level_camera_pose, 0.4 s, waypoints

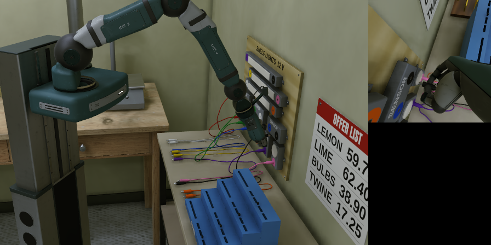R 304 659 1361, 46 62 63, 13 66 -74, 0, tips 18 35 107, 19 55 109, 7 45 62. Base. Camera 854, 1 41 91, 100 -2 0
R576665590546562563513566426000t500500500i500500500m500500500 B500500500

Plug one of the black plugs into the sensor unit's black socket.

R577665590546562563513566426000t502523484i505477481
